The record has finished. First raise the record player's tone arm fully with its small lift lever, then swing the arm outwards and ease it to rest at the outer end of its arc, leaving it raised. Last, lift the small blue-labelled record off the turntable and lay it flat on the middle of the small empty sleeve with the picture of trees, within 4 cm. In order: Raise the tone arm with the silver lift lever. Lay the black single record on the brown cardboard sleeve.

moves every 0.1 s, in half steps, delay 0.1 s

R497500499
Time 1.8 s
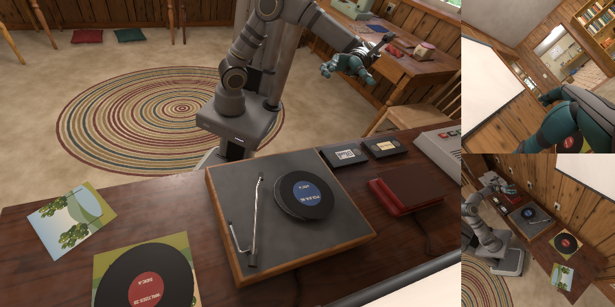C549 R571561363490497401401488510080t513490603i518589604m503590605e536554448

R484510493507500500500t500506501i500494501m500494500
R465528481517498501500t500511501i500489501m500488500
R441550468529496501500t500511501i500488501m500488500
R422570456539494502500t500512500i500489500m500488500
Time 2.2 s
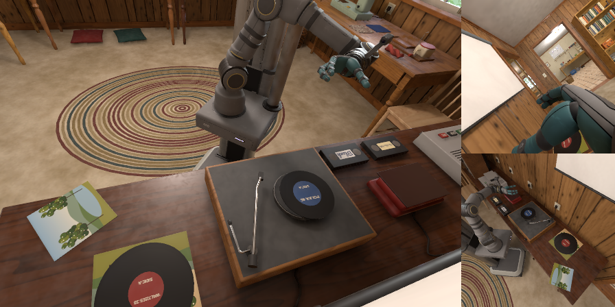C549 R567565361491503400401487508067t513499605i518579606m503579605e532553447

R409584447546492502500t500511500i500489500m500488500
R404590446550492502500t500505500i500498500m500498500
R400594444553492503500t501518498i500489499m500494499
R403594444553492503500t500503500i500497500m500497500
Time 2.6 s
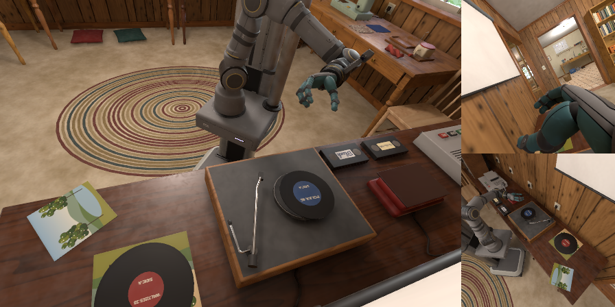C549 R554579353495527404401484501048t513510605i518570606m503571605e522551445

R405596443553492503500t501512499i500491499m500493499
R406596442553492503500t500495500i500502500m500499500
R406596442553492503500
R406596442553492503500
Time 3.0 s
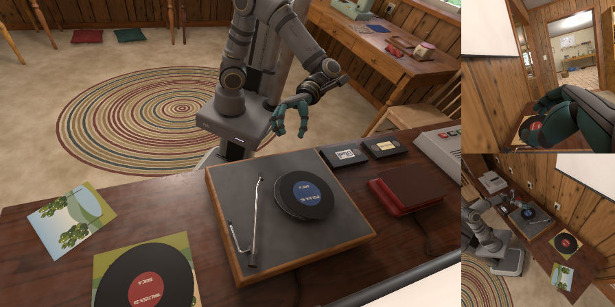C549 R540595344497553415402483492040t513514604i518566605m503567605e518551443

R409598443553492503500
R411600442551492504500
R414600440550490502500e571518466
R417602440550490502500
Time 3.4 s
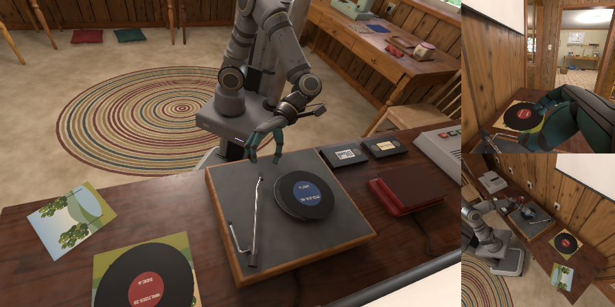C549 R527611336499574433403484484044t513511604i518567605m503568605e524552440

R423604439550490502500
R428606439551492504500
R439604441547492504500
R453598449542494503500
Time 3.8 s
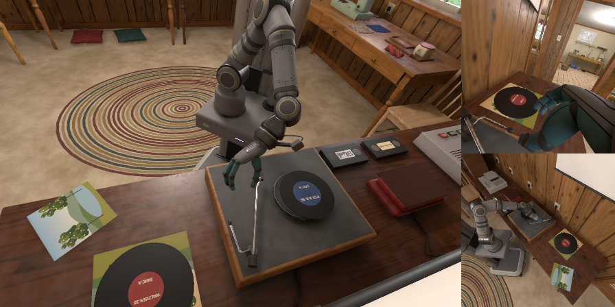C549 R516627327499589455404487476044t513511604i518567605m503568605e535558429

R471576464531494500500
hold
R492522491
hold
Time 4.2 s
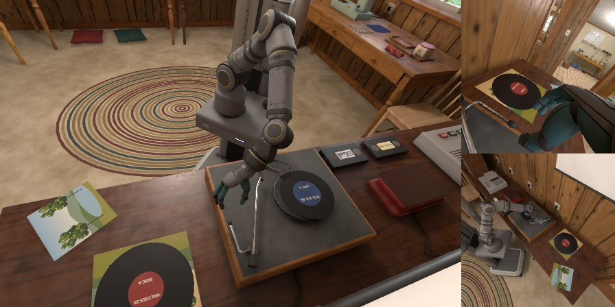C549 R512637323500594467405490472044t513511604i518567605m503568605e536563420

R497502499
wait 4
R496496500
hold
hold
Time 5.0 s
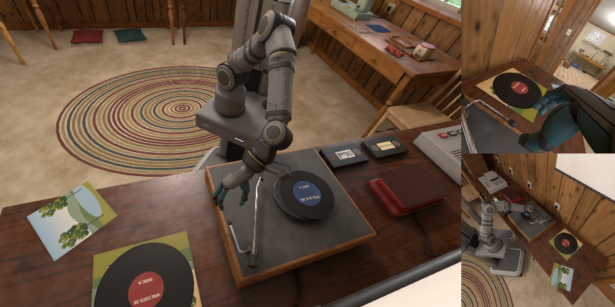C549 R512637323500594467405490472044t513511604i518567605m503568605e536563420

hold
R499502498t500501500
R498516489t500505500i500495500m500495500
R499532479500502500500e500518469
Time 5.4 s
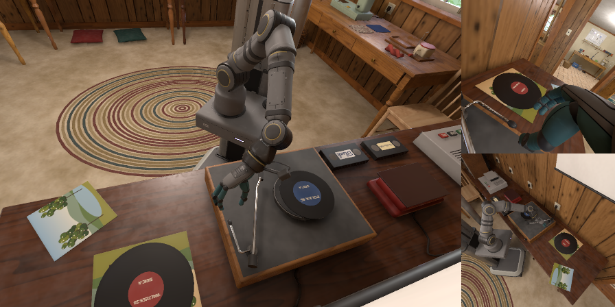C549 R512637323500594467405490472042t513512604i518566605m503567605e536563419

R499550468t500505500i500495500
R499560463t500504500i500495500m500496500
R498560466i500495500m500496500e500536453
R498552473t500503500i500495500m500496500
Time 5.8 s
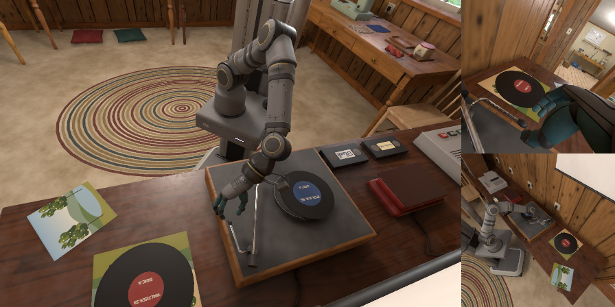C549 R512646318500594467404490473030t513517604i518560605m503561605e537568412

R500536484t499503500i500495500m500496500
Rt499503500i500495500m500496500
Rt500503500i500495500m500496500
Rt500504500i500495500m500496500
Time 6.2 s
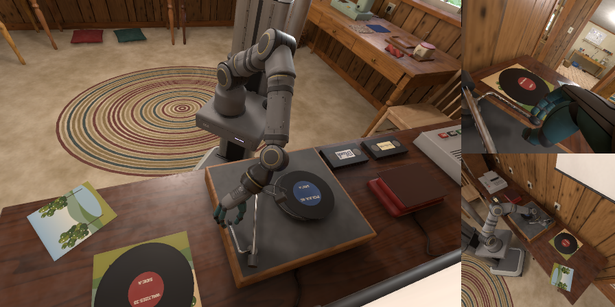C549 R512650316500594467404490473022t513520604i518554605m504556605e537571409

Ri500495500m500496500
Rt500504500i500495500m500496500
Rt500504500i500495500m500496500
R497498499t500504500i500494500m500496500
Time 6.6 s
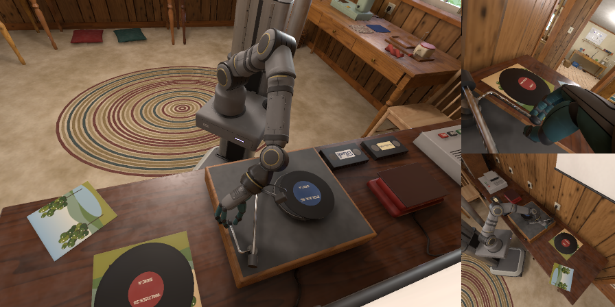C549 R512650316500594467404490473012t513525604i518548606m504551605e537571409

R497494499t500504500i500494500m500496500
R497490499t500504500i500499499m500496500
R498486501t500504500i500500499m500496500
R500484500t500504500m500495500
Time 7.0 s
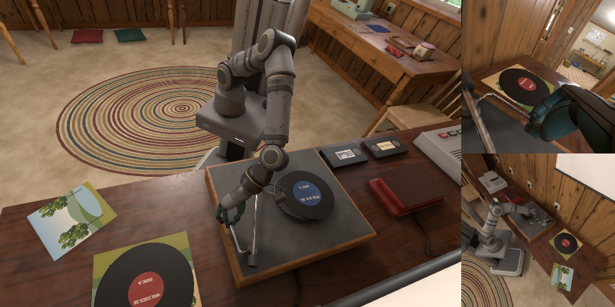C549 R512649316500594467404490473005t513529604i518546606m504546605e537570409

R498486501t500504500m500495500
R497488499t500502500i500496499m500500499
Rt500505498i499493498m500500499
Rt501509497i499491497m500500499
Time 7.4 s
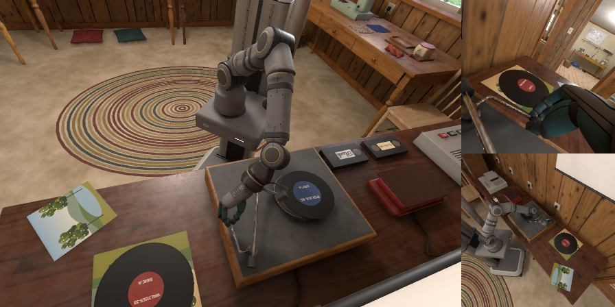C549 R512648315500594467404490473002t513531605i518546606m504544605e536570410

Rt501509496m500498499
Rt501510497i499491497
Rm500498499
hold
R499494503t500507498i500494498
R499484505t500502499i500498499m500499500
R503466512t499499500i500501500m500501500
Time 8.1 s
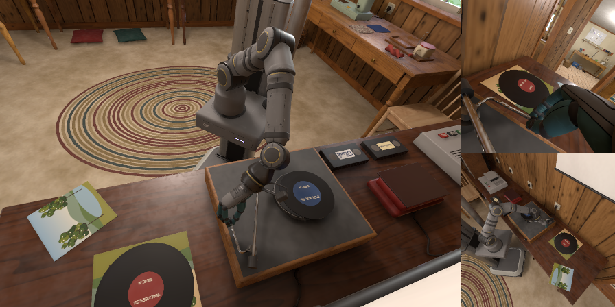C549 R512648315500594467404490473000t514532604i517545606m503543604e536569410

R513440529501502497500t499498500i500501500m500502500
R527418549501506495500t499499500i500501500m500501499
R550422575502508492500t500498500i500502500m500500499
R567442590505512490500t500492500i500509499m500509500
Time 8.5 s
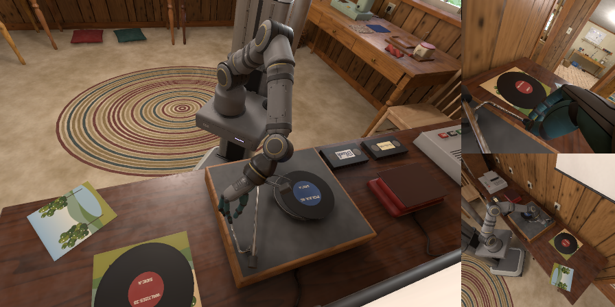C549 R515639320501594467404492474004t513530604i517547606m503546604e534563417

R583478597507514489500t500491500i500511500m500511501e497466565
R586516591509514488500t500494500i500509500e510482543
R568548562508512490500
R543562532t500499500m500502500
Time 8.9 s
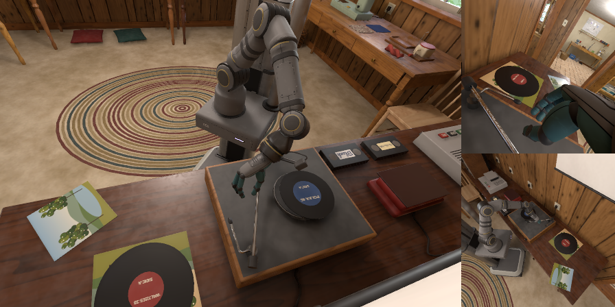C549 R527636334504595469402498480022t513522605i517557606m503556605e534559425

R512550512
R491530505
R473512505
R463502504501500502500
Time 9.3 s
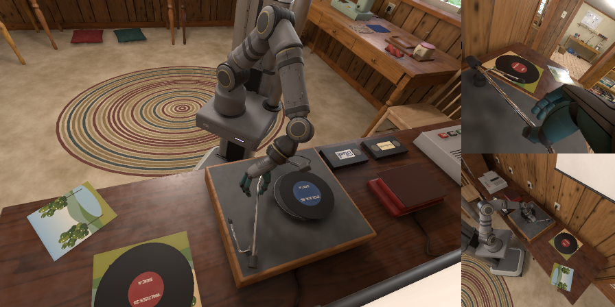C549 R529643336505596471401500483024t513521605i517558606m503557605e535560424

R454498505499502503500
R448496503
R444496501499502503500
R446498500500500504500
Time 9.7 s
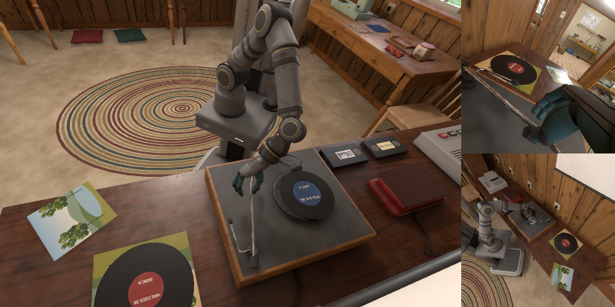C549 R523643337504596471401499484024t513521605i517558606m503558605e533559424

R451498497
R457498495499500503500
R466498495499502503500
R474498495
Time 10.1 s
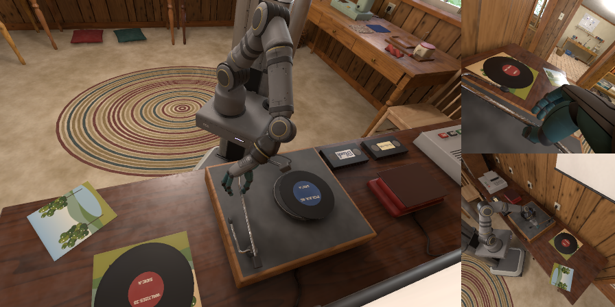C549 R516643336502596471401497484024t513521605i517558606m503558605e532559424

R479498496
R485500498
R487500498
R490500499
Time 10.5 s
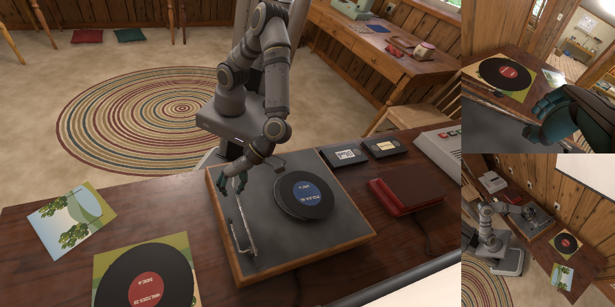C549 R513643336501596471401496485024t513521605i517558606m503558605e531559423

hold
hold
hold
hold
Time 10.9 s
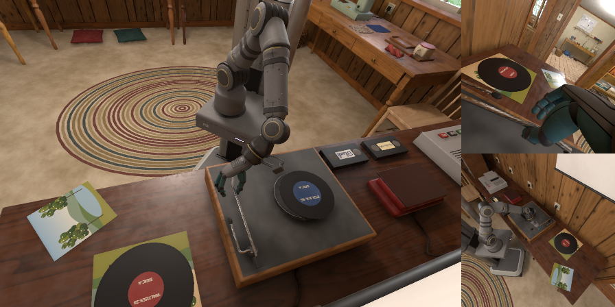C549 R512643336501596471401496484026t513519605i517558606m503558605e531559423

Rt500502500
R498494501i500495500m500497500
R510472508499506498500i500494500m500495500
R522446517497512495500t500504499i500498499m500499500
R540434527494524490500t501508498i500498498m500500499
R553438533492534484500t501513497i500494498m500498499
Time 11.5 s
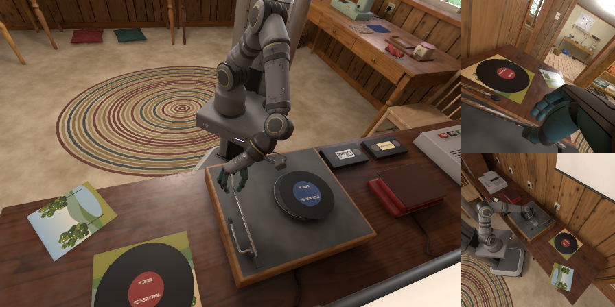C549 R515637338501595469401498490018t513523604i517554605m503555605e529557426

R562454537490544480500t501512498m500497499e506492525
R564468536490548480500t499500501i500500501m500498501
R564480536489548478500t499497501m500500501
R563488534489548478500t499495502m500500501
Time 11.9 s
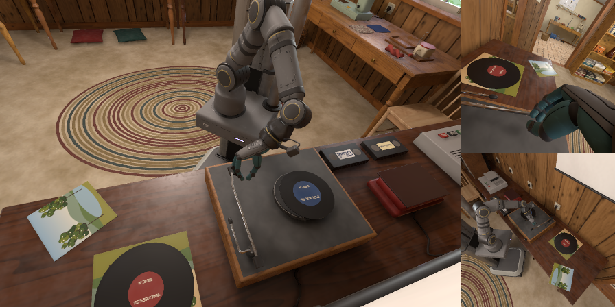C549 R524631343503593464401508513010t513529604i517551605m503553605e530556429

R563494534491548477500
R565496533491548477500t500498501
R567498534491548477500t500499500
R567500534489548478500
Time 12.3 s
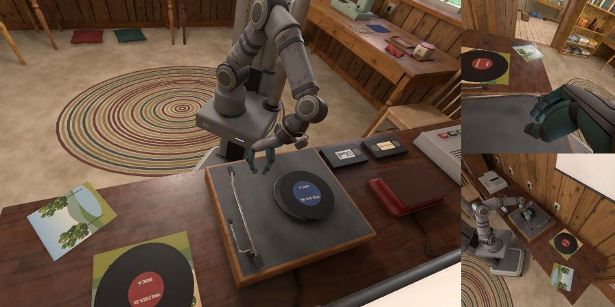C549 R534630348504590458409521536013t513527605i517552605m503553606e532556430

R568500536489548478500
R570502537489548478500e503504498
R570502537491548477500e491502489
R572502538491548477500e480500482
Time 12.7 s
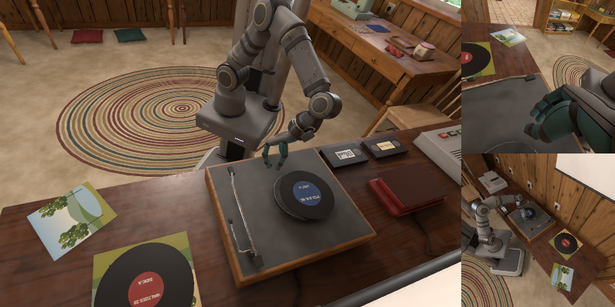C549 R545630353502587451424533556013t513526604i517552605m503553606e533557430

R572502538491548477500e477500477
R575502539491550477500e477502477
R575502539491550477500e478504476
R578504539489548478500e483504475
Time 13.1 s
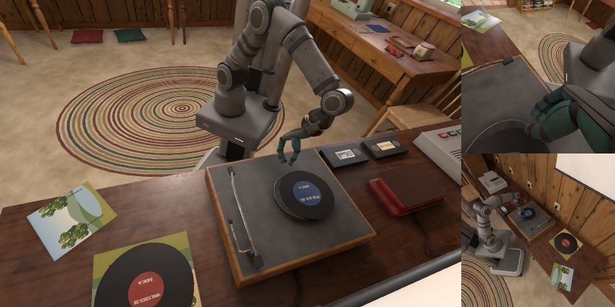C549 R557630359499585447445544571013t513526604i517552605m503553606e530557426

R577506538489548478500e485506476
R576510536489548478500e491506477
R572514534491548477500e494508478
R567518529490548476500e496508482
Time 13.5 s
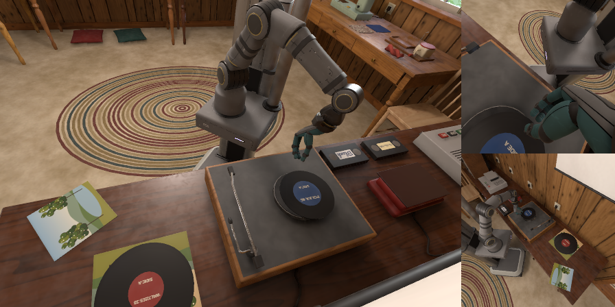C549 R569632365493582443470553579013t513526604i517552605m503553606e528558423

R561524526490548476500e499508482
R555530521488548477500e501508486
R546540514489548478500e502508485
R537546508489548478500e501510483
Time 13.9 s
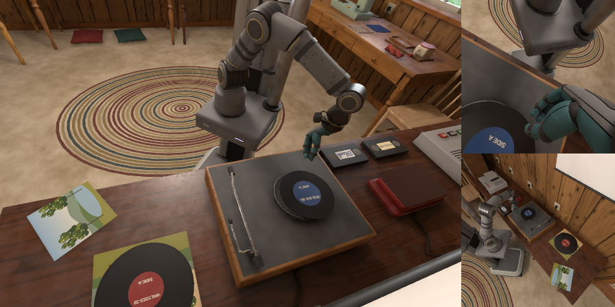C549 R578636368488579440497560580013t513526604i517552605m503553606e528559420

R524550502492542479500e496510479
R514548496494536483500e491512477
R506534494495524489500
R501520497
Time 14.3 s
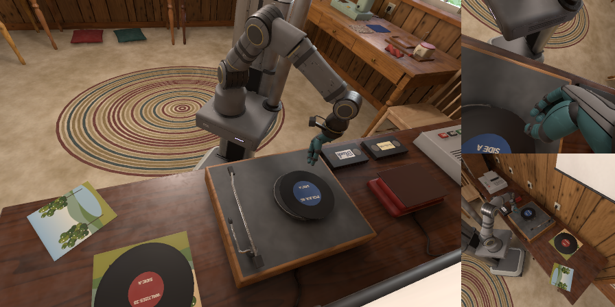C549 R581644368483579441519562576013t513526604i517552605m503553606e527561417

hold
hold
hold
hold
R498522497496500500500
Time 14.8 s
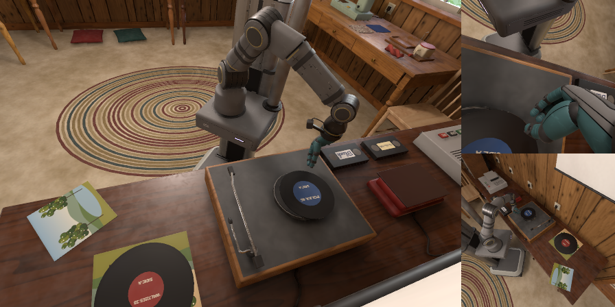C549 R581645368482578440522562575013t513526604i517552605m503553606e527561417

R497540490489500502500e500512481
R493544481486500504500e498516473
R491532473484500505500e495516473
R490516469
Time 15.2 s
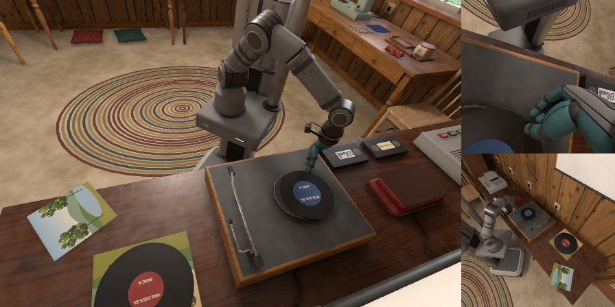C549 R580650366481574436521567571013t513526604i517552605m503553606e527563413

R490508471
R492502479496500500500
hold
hold
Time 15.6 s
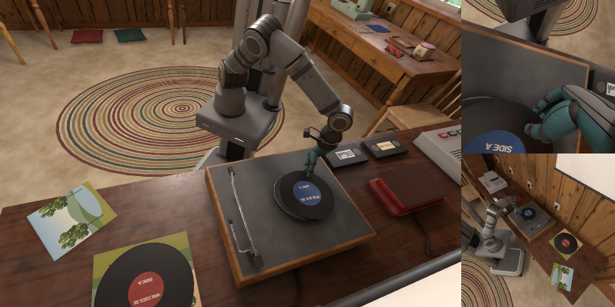C549 R579651362480572434520569569013t513526604i517552605m503553606e527564412

hold
hold
R498498501491500501500t500503500i500498500m500497500
R499500503482500504500t500505500i500496500m500494500
R499502503469500510500i500496500
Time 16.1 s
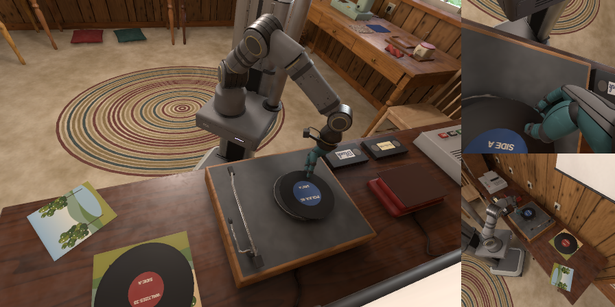C549 R579651361480569431520572567009t513528604i517550605m503550606e527564413

R500504504459500513500t500505500i500495500m500494500
R499502503454500514500t500501500i500495500m500494500
R500498504454498514500t500501500i500499500m500499500
R498492501456498513500t501507497i500496498m501498498
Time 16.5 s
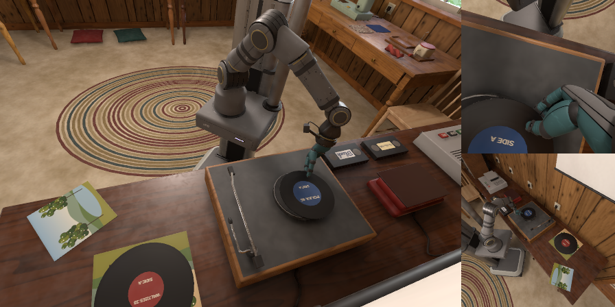C549 R579651362476551418514586549003t513530605i518548606m503545606e532562417

R498486501456500513500
R497474499456500513500t501509497i500491497m500496498
R497464499456500513500i500491497m500495498
R499450498458500512500t500507498m500494498
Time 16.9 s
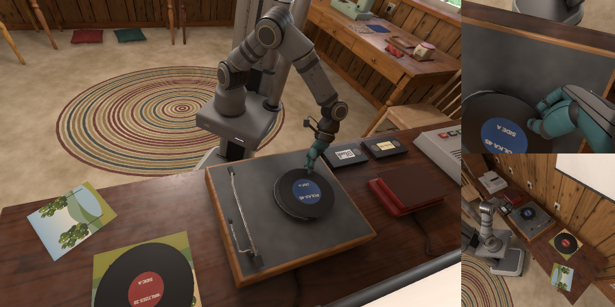C549 R579648362473529408508596528000t513534603i518545605m503545605e535561422

R501440502460500511500t500509497
R499438503466500509500t501511497
R498442501472500508500t501512496i499494498
R497458499
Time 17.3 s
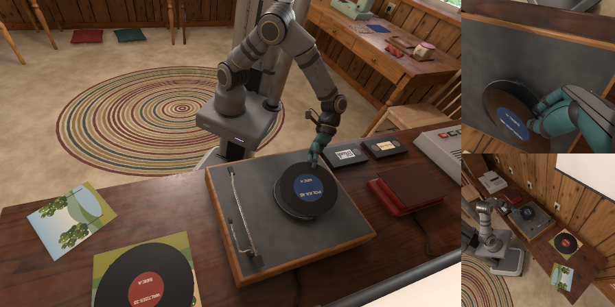C549 R579638362472510404503600509000t513534604i518545605m503544605e536560426

R497476499t501514494i499492497m500495497
hold
Rt501516493i499490496m501494497
Rt501517493
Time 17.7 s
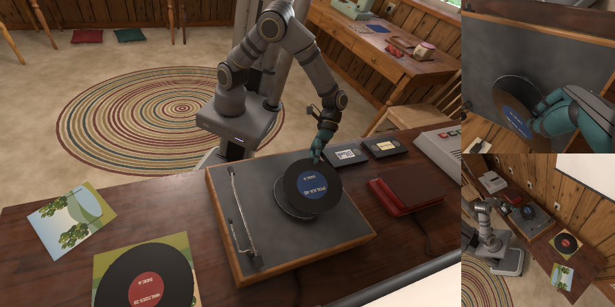C549 R579635362472506404502600506000t513534604i518544605m503543604e536559427

Rt501518492i499489495
R495496499
R478478487498502501500t501519491
R458456474498504501500
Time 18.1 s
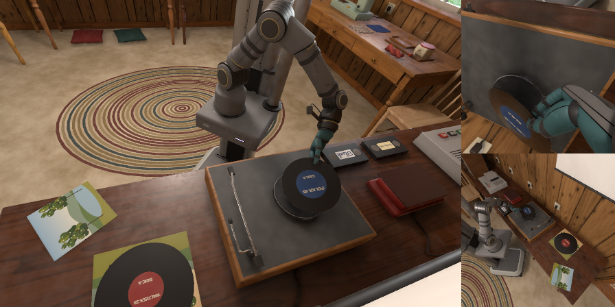C549 R579635361472506404502600505000t513534604i518544605m504543605e536559427

R432436457500508500500
R411424446500510500500
R394424438500510500500
R383430435500512500500
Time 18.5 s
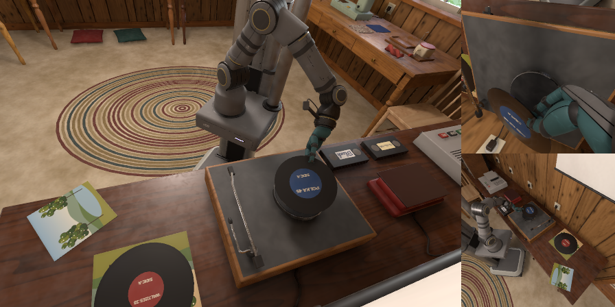C549 R568624354468505405502600505000t513534604i518544605m504543605e528555431

R373442434500512500500
R369454435500512500500
R362468439500512500500
R360480443500514500500
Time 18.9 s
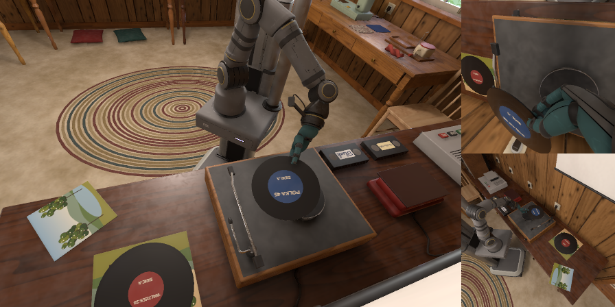C549 R548617344462506408502600506000t514534604i518544605m504543605e521552436

R357490446500514500500
R355496450500514500500
R353500454500512500500
R351502459499512498500
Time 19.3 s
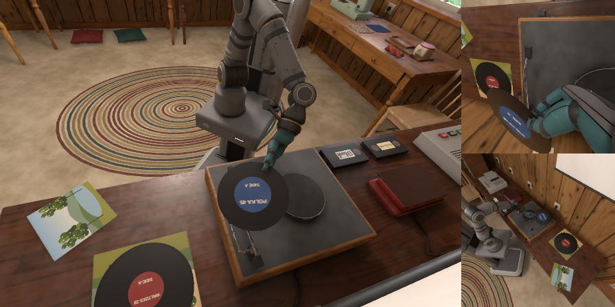C549 R526616336456506410502600506000t513534604i518544605m504543605e518552437

R350504465502512499500
R349506470502512499500
R347506476503512498500
R348510480503512498500
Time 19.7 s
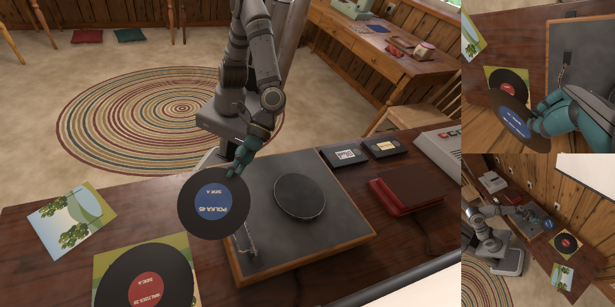C549 R504617330450507413504600506000t514534604i518544605m504543605e515552436

R347512488503512498500
R348516492503512498500
R347520499503512498500
R348526504503512498500
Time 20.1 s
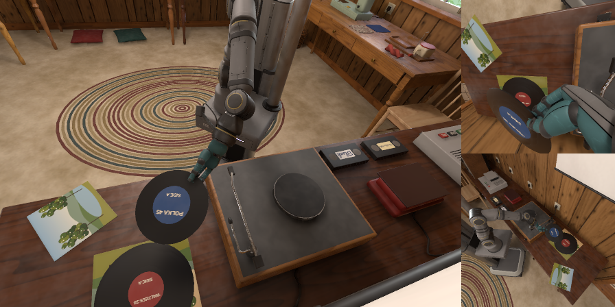C549 R480619328445510417505599508000t514534604i518544605m504543605e511552433

R349530510502512496500
R351534513502512496500
R352536518504512495500
R354540521505510497500
